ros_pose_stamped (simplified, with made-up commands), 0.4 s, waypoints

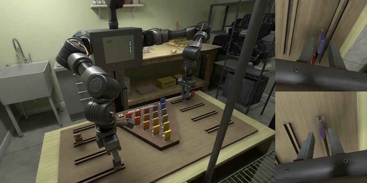R 696 -248 101, 0 12 -99, 100 -5 0, 30. L 430 343 74, 0 0 -100, -100 -7 0, 30. Base. Camera 1085 -324 571, -80 38 -46, 44 90 -4
right_pose: {position: {x: 0.6958, y: -0.2476, z: 0.1013}, orientation: {x: -0.722, y: -0.690, z: -0.043, w: 0.042}}
right_gripper: {position: 0.0296}
left_pose: {position: {x: 0.4296, y: 0.3428, z: 0.0741}, orientation: {x: 0.730, y: -0.683, z: -0.001, w: 0.001}}
left_gripper: {position: 0.0296}
base: {forward: 0.0000, left: 0.0000, turn_left: 0.000}

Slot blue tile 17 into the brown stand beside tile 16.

right_pose: {position: {x: 0.6957, y: -0.2478, z: 0.1013}, orientation: {x: -0.722, y: -0.690, z: -0.043, w: 0.042}}
left_pose: {position: {x: 0.4296, y: 0.3429, z: 0.0677}, orientation: {x: 0.730, y: -0.683, z: -0.001, w: 0.001}}
left_gripper: {position: 0.0066}
